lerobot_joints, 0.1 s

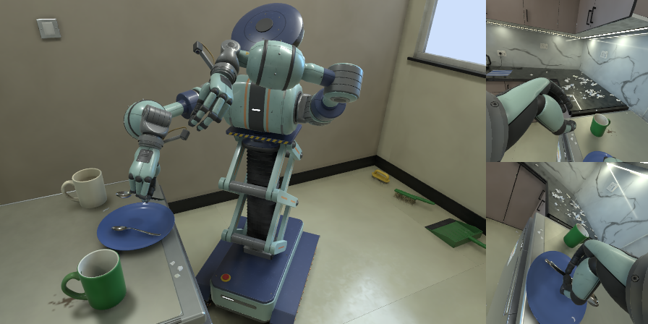R joints 87 23 -65 80 53 -82 32, 692 -92 81, 11 -9 -99, 96 28 8, 0, tips 18 36 106, 19 53 108, 7 44 64, -10 43 57. L joints 124 22 -91 89 60 -87 125, 650 47 305, 60 -35 -72, -66 -73 -19, 25, tips 15 -27 125, 24 -66 125, 6 -67 125, -10 -40 66. Torso joints 218. Camera 1265 417 586, -81 -33 -48, -38 93 0
{"right_j1.pos": 86.9, "right_j2.pos": 23.3, "right_j3.pos": -64.7, "right_j4.pos": 80.4, "right_j5.pos": 52.6, "right_j6.pos": -82.0, "right_j7.pos": 32.5, "right_grip.pos": 0, "right_thumb_x.pos": 17.6, "right_thumb_y.pos": 36.0, "right_thumb_z.pos": 106.2, "right_index_x.pos": 18.9, "right_index_y.pos": 53.4, "right_index_z.pos": 108.0, "right_middle_x.pos": 6.7, "right_middle_y.pos": 44.2, "right_middle_z.pos": 64.2, "right_ring_x.pos": -10.3, "right_ring_y.pos": 42.7, "right_ring_z.pos": 57.3, "left_j1.pos": 124.3, "left_j2.pos": 21.6, "left_j3.pos": -91.4, "left_j4.pos": 89.3, "left_j5.pos": 60.1, "left_j6.pos": -86.8, "left_j7.pos": 124.7, "left_grip.pos": 26, "left_thumb_x.pos": 15.1, "left_thumb_y.pos": -26.9, "left_thumb_z.pos": 124.6, "left_index_x.pos": 24.2, "left_index_y.pos": -66.3, "left_index_z.pos": 125.5, "left_middle_x.pos": 6.1, "left_middle_y.pos": -66.9, "left_middle_z.pos": 125.1, "left_ring_x.pos": -9.9, "left_ring_y.pos": -40.3, "left_ring_z.pos": 65.8, "t1.pos": 218.1}

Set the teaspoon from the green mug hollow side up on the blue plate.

{"right_j1.pos": 84.8, "right_j2.pos": 23.6, "right_j3.pos": -66.0, "right_j4.pos": 81.7, "right_j5.pos": 50.2, "right_j6.pos": -81.2, "right_j7.pos": 33.1, "right_grip.pos": 0, "right_thumb_x.pos": 17.7, "right_thumb_y.pos": 39.9, "right_thumb_z.pos": 104.3, "right_index_x.pos": 19.9, "right_index_y.pos": 50.3, "right_index_z.pos": 105.6, "right_middle_x.pos": 6.7, "right_middle_y.pos": 44.3, "right_middle_z.pos": 64.3, "right_ring_x.pos": -10.3, "right_ring_y.pos": 42.7, "right_ring_z.pos": 57.2, "left_j1.pos": 124.4, "left_j2.pos": 21.7, "left_j3.pos": -91.4, "left_j4.pos": 89.4, "left_j5.pos": 60.2, "left_j6.pos": -86.8, "left_j7.pos": 124.7, "left_grip.pos": 26, "left_thumb_x.pos": 15.2, "left_thumb_y.pos": -26.8, "left_thumb_z.pos": 124.6, "left_index_x.pos": 24.2, "left_index_y.pos": -66.3, "left_index_z.pos": 125.5, "left_middle_x.pos": 6.1, "left_middle_y.pos": -67.2, "left_middle_z.pos": 125.1, "left_ring_x.pos": -9.9, "left_ring_y.pos": -40.4, "left_ring_z.pos": 65.8, "t1.pos": 218.1}
